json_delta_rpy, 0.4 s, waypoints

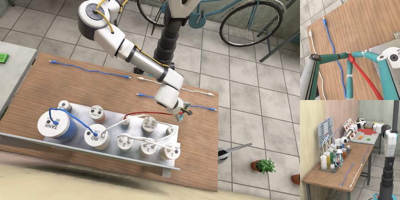R 578 -46 100, -1 50 -86, 33 -81 -48, 10, tips 0 -11 198, 11 6 199, -10 5 198. Base. Camera 808 -358 909, -36 17 -92, 13 98 13

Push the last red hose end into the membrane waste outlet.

{"arm": {"position": {"x": -29.4, "y": -89.7, "z": 41.8}, "rotation": {"roll": -9.8, "pitch": -1.2, "yaw": 18.9}, "grip": 0.00, "thumb": {"thumb_x": 0.0, "thumb_y": 13.1, "thumb_z": -4.0}, "index": {"index_x": -22.0, "index_y": -11.0, "index_z": -9.9}, "middle": {"middle_x": 21.1, "middle_y": -9.0, "middle_z": -9.0}}, "base": {"forward": 0.1, "left": 0.1, "turn_left": 0.0}}
